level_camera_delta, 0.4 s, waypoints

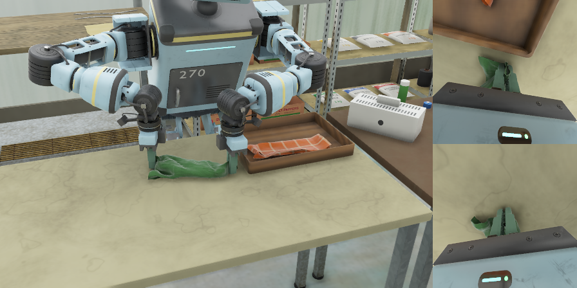R -192 741 1209, 0 100 0, 4 0 100, 5. L 45 740 1179, 0 100 0, 34 0 -94, 5. Base. Camera 757, 0 49 87, 100 0 0

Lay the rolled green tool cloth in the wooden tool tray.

R501480500500498500495 L499484500500505500495
